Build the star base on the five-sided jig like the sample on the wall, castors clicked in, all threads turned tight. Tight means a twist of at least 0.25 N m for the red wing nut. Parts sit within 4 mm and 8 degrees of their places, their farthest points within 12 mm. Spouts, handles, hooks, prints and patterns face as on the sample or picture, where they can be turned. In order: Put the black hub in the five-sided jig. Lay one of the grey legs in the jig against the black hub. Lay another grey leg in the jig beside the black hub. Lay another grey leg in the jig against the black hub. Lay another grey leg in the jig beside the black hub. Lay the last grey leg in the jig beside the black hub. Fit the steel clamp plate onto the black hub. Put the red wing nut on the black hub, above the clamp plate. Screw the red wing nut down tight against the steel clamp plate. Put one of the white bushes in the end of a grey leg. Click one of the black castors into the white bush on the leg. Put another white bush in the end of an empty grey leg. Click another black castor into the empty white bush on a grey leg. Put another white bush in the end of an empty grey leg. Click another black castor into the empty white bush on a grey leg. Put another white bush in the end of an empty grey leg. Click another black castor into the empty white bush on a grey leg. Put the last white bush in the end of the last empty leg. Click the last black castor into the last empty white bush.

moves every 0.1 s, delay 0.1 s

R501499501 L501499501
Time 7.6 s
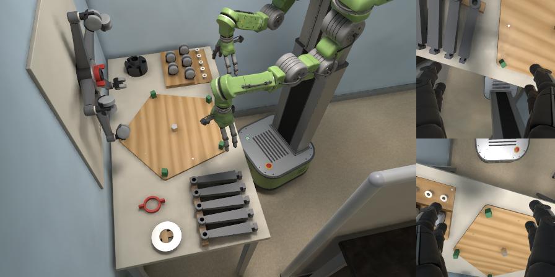C556 R524768539500600500549500413126t518426647i518574647m482574647r482426647e579733585 L516756431500600500451500587126t518574647i518426647m482426647r482574647e581710470

R501497501 L501497501
R501491501e499491499 L501490501e499491500
R501482500e499483499 L501481501e499483499
R501474500e499478500 L501473501e499476499
R501474501e500477500 L501474501e499475499
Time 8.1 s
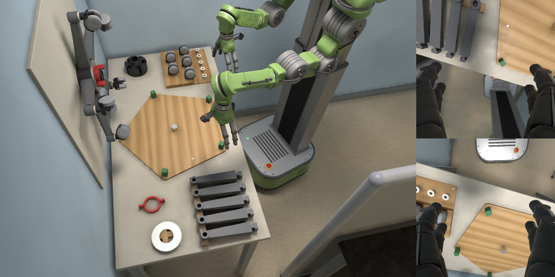C556 R524762539500600500549500413126t518426647i518574647m482574647r482426647e579729585 L516751431500600500451500587126t518574647i518426647m482426647r482574647e581706470

R501474501e500477500 L501474500e499475499
R501476501e500478500 L501476500e499476499
R501479500e499477499 L501479500e500478500
R501487500e499485499 L501488501e500486500
hold
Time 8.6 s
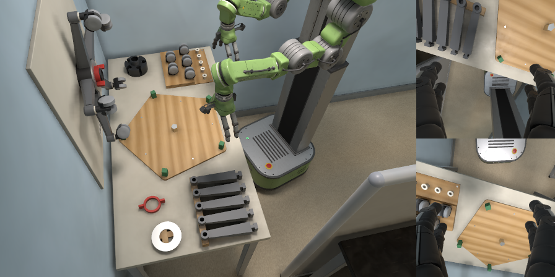C556 R524750539500600500549500413126t518426647i518574647m482574647r482426647e579717585 L516739431500600500451500587126t518574647i518426647m482426647r482574647e581694470

hold
hold
hold
hold
B502500501
B508499503
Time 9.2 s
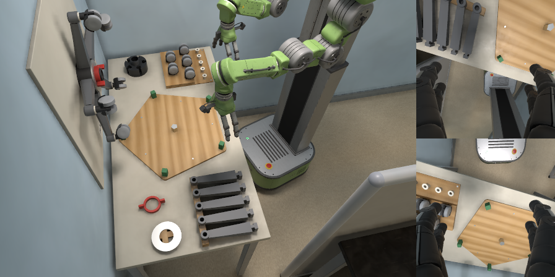C556 R524750539500600500549500413126t518426647i518574647m482574647r482426647e579715585 L516739431500600500451500587126t518574647i518426647m482426647r482574647e581693470

B517497507
B526495510
B535494514
B542493516
B548492519
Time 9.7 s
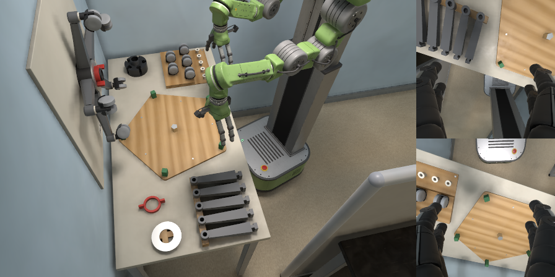C556 R514750532500600500552500414126t518426647i518574647m482574647r482426647e569715581 L510739424500600500448500586126t518574647i518426647m482426647r482574647e574693466

B552491521
B555491522
B557491522
B556491522
B554492522
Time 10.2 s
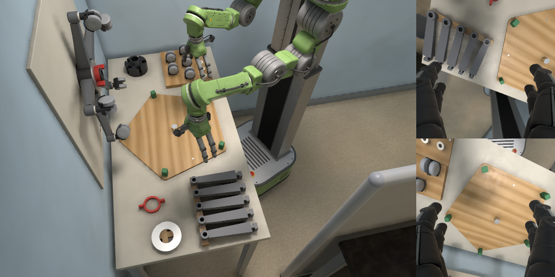C556 R486750512500600500558500419126t518426647i518574647m482574647r482426647e536715564 L491739403500600500441500581126t518574647i518426647m482426647r482574647e551693450

B551492521
B546492518
B539493516
B532495513
B524496510
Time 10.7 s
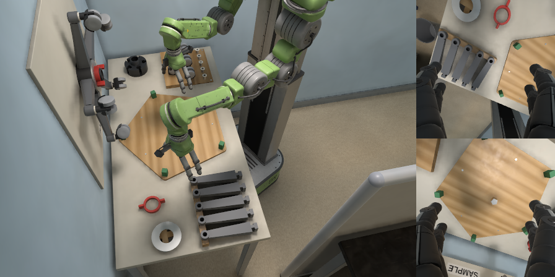C556 R468750497500600500563500422126t518426647i518574647m482574647r482426647e517715553 L480739388500600500437500577126t518574647i518426647m482426647r482574647e538693440

B515497506
hold
R502499502
L503498502
hold
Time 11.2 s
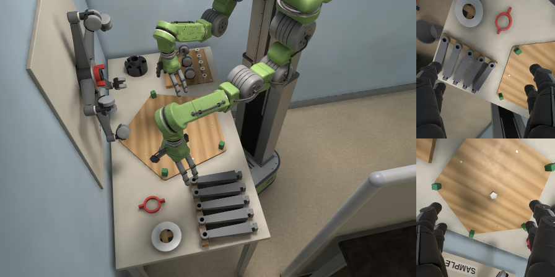C556 R465750493500600500564500423126t518426647i518574647m482574647r482426647e511715549 L478739385500600500436500577126t518574647i518426647m482426647r482574647e534693436

hold
hold
L504507502500493500500t500497500i500504500m500504500r500496500
L511513506500484500500t500491500i500509500m500509500r500491500
L518520511500475500500t500488500i500512500m500512500r500488500
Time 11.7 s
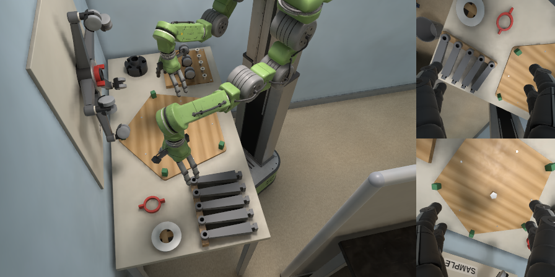C556 R464750493500600500564500423126t518426647i518574647m482574647r482426647e511715548 L479741385500600500431500572126t518572647i518429647m482429647r482571647e534693436

L522524513500469500500t500490500i500511500m500511500r500489500
L524529514500466500500t500493500i500511500m500511500r500489500
L523529513500465500500t500494500i500511500m500511500r500489500
L522530512500465499500t500495500i500511500m500511500r500489500
L522530512500465499500t500494500i500511500m500511500r500489500
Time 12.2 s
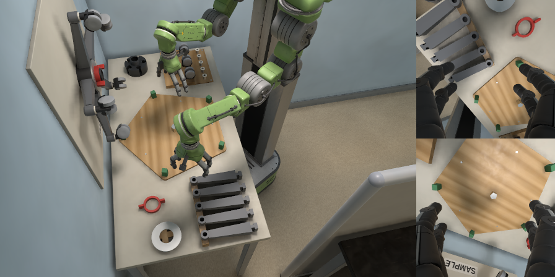C556 R465750493500600500564500423126t518426647i518574647m482574647r482426647e511715548 L491756392500600500402500518092t518556647i518448647m482448647r482552647e545710444

L522530513500465500500t500493500i500511500m500511500r500489500
L523529514500464500500t500492500i500511500m500511500r500489500
L523529514500464500500t500491500i500512500m500512500r500488500
L523529514500465500500t500491500i500511500m500511500r500489500
L523529513500465500500t500491500i500505500m500505500r500495500
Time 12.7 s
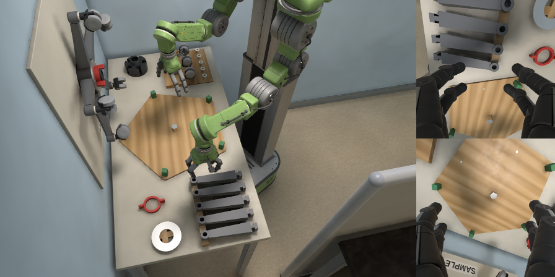C556 R465750493500600500564500423126t518426647i518574647m482574647r482426647e511715548 L501770398500600500407500462066t518545647i518464647m482464647r482536647e553721451

L523529513500465499500t500490500i500504500m500504500r500496500
L523530513501465499500t500500499
L523530514500465500500t500489498i500520495m500520495r500480495
L523530514500464500500t500497500i500501500m500501500r500499500
L523529514500464500500t500495500
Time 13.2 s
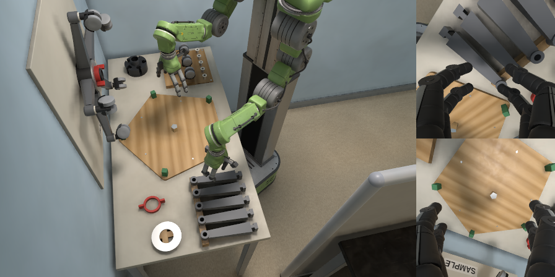C556 R465750493500600500564500423126t518426647i518574647m482574647r482426647e511715548 L514787405500600500453500412038t518532646i518478645m482478645r482522645e565734462

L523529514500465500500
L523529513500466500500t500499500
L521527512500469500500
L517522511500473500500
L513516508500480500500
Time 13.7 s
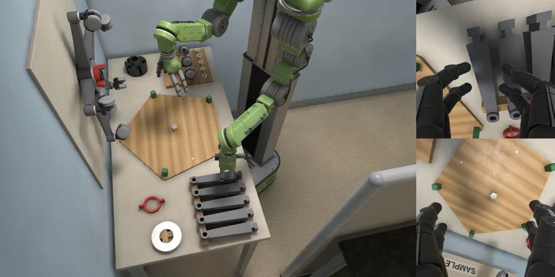C556 R465750493500600500564500423126t518426647i518574647m482574647r482426647e510715548 L524800411500600500503500400046t518531646i518470647m482470647r482530647e571739469

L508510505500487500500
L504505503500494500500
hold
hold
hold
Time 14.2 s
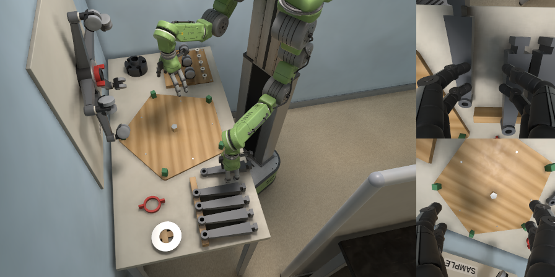C556 R465750493500600500564500423126t518426647i518574647m482574647r482426647e511715548 L526804412500600500519500402046t518531646i518470647m482470647r482530647e574741473

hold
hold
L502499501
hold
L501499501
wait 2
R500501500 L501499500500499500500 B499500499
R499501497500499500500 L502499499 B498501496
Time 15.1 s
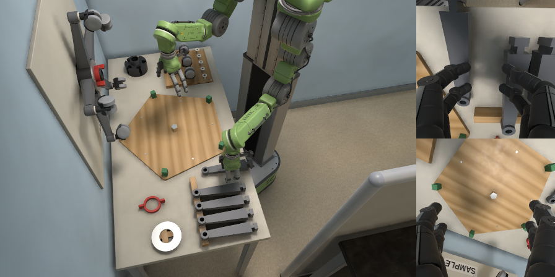C556 R465750493500600500564500423126t518426647i518574647m482574647r482426647e511715548 L527803412500600500519500402046t518531646i518470647m482470647r482530647e574741473

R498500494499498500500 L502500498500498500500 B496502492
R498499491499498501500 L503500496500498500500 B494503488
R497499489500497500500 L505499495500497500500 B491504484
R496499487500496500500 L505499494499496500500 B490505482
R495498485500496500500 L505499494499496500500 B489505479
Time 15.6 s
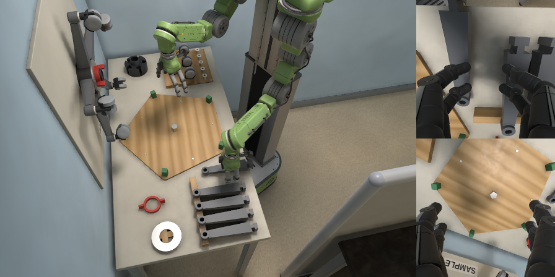C556 R464751493500600500564500423126t518426647i518574647m482574647r482426647e512716548 L527804412500600501519501402046t518531646i518470647m482470647r482530647e575741472

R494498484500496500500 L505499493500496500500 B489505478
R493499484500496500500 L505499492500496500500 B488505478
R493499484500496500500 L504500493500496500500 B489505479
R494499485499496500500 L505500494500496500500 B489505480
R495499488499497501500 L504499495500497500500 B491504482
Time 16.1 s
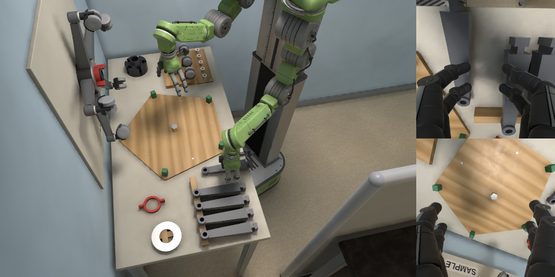C556 R465750494501600501564500423126t518426647i518574647m482574647r482426647e514714546 L527803413500600500519500402046t518531646i518470647m482470647r482530647e576741472

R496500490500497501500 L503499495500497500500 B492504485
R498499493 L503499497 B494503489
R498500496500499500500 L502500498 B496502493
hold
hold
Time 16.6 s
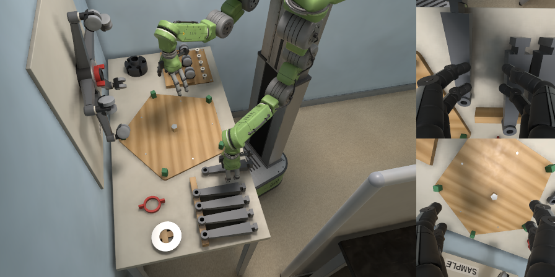C556 R465750494500600501564500423126t518426647i518574647m482574647r482426647e516714545 L527803413500600501519500402046t518531646i518470647m482470647r482530647e577741471

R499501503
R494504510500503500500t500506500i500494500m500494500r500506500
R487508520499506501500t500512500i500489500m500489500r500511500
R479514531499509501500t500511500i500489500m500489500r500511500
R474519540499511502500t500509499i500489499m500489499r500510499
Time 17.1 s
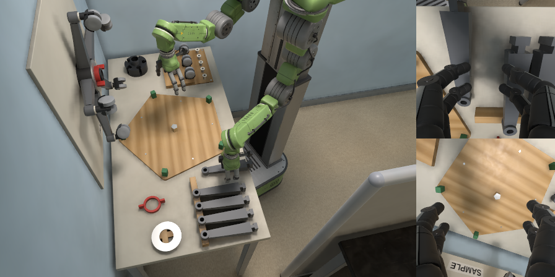C556 R461753499499600500559500419114t518435647i518565647m482565647r482435647e516718548 L526804413500600501518500402046t518531646i518470647m482470647r482530647e577741471

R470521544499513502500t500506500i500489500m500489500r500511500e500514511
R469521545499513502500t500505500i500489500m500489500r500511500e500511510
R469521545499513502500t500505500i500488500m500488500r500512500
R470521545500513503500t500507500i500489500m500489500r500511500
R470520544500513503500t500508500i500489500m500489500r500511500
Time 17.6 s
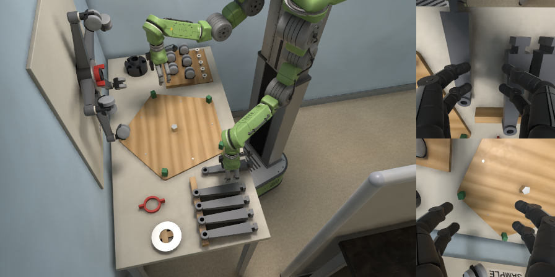C556 R446764521497600498540499408087t518445647i518548647m482548647r482452647e514725552 L526803413500600500518500402046t518531646i518470647m482470647r482530647e577742471

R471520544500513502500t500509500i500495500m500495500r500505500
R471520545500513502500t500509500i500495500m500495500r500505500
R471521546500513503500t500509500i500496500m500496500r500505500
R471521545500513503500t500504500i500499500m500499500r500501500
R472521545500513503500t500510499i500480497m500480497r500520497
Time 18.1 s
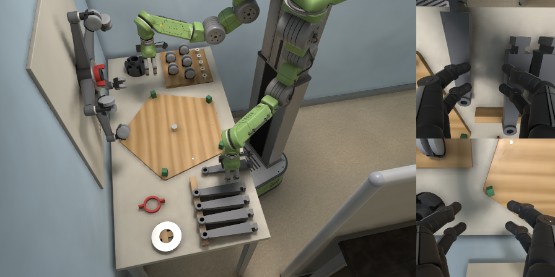C556 R432773542494600498520499402066t518458647i518539647m482539647r482461647e509730555 L526803413500600500518500402046t518531646i518470647m482470647r482530647e577741471

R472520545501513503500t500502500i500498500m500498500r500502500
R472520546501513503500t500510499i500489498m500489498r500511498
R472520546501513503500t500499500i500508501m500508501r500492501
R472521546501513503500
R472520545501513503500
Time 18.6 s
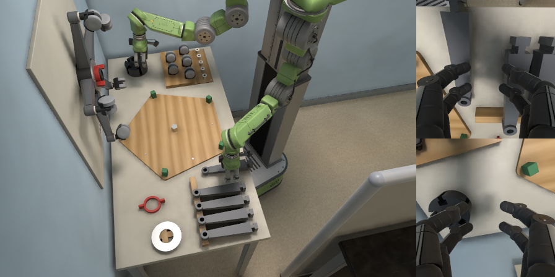C556 R417784565490599500497499400047t518467646i518529646m482529646r482471646e499733560 L526803413500600500518500402046t518531646i518470647m482470647r482530647e577741471

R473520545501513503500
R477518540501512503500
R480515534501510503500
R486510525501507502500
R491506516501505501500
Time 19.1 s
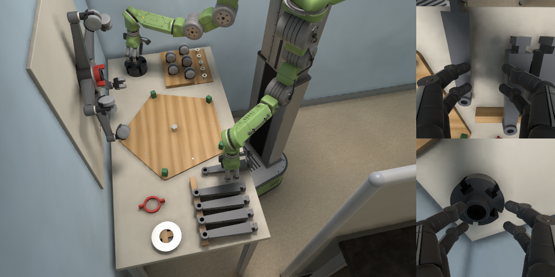C556 R404795586487599503476500403057t518463646i518537647m482537647r482463647e487732567 L526803413500600500518500402046t518531646i518470647m482470647r482530647e577741471

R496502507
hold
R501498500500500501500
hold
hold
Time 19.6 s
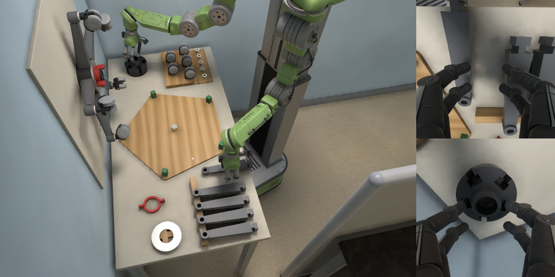C556 R401796591486599504472500404058t518463646i518537647m482537647r482463647e485731569 L526803413500600500518500402046t518531646i518470647m482470647r482530647e577741471

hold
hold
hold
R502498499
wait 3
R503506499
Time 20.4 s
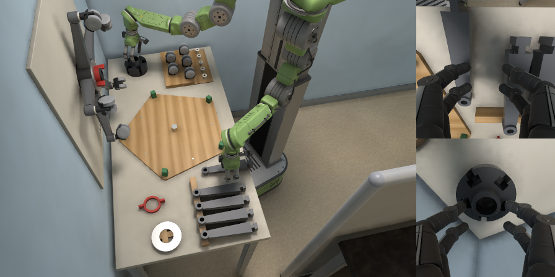C556 R401796591486599504472500404058t518463646i518537647m482537647r482463647e485731569 L526803413500600500518500402046t518531646i518470647m482470647r482530647e577741471

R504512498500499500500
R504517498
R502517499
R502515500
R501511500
